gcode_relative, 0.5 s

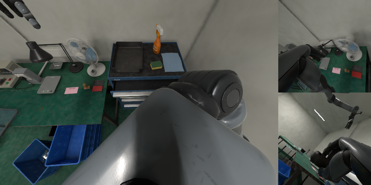R 135 -247 879, 68 48 -55, 38 40 83, 28, tips 16 30 123, 26 74 124, 6 75 124, -15 71 121. L 572 -60 1451, 0 0 -100, -100 0 0, 96, tips 17 13 122, 29 -106 123, 6 -107 125, -18 -107 121. Camera 94 -47 1591, 32 -34 -88, -73 -68 0

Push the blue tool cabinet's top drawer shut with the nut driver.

T1 G91 G1 X37.4 Y-36.5 Z0.3 A0.0 B0.0 C0.0 S13.2
T2 G91 G1 X0.0 Y0.1 Z0.0
